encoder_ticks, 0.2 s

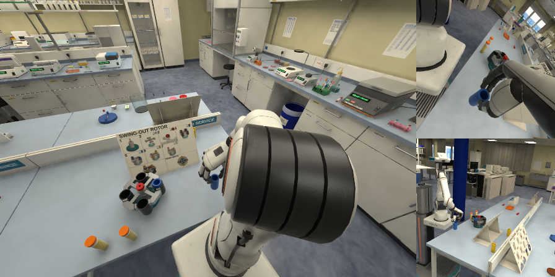R joints 44 -9 135 4 93 -163, 310 -100 162, 0 0 -100, 21 98 0, 34, tips 21 39 176, 33 95 178, 8 95 177, -15 60 80, -31 59 73. Torso joints 537. Base. Camera 12 114 759, 63 -37 -68, -50 -86 0
2548,1942,3588,2092,3101,195,34,21,39,176,33,95,178,8,95,177,-15,60,80,-31,59,73,537,0,0,2048

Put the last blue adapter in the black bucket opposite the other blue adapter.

2507,1926,3582,2106,3102,236,19,23,62,170,32,83,174,8,84,173,-15,60,80,-30,59,73,537,0,0,2048
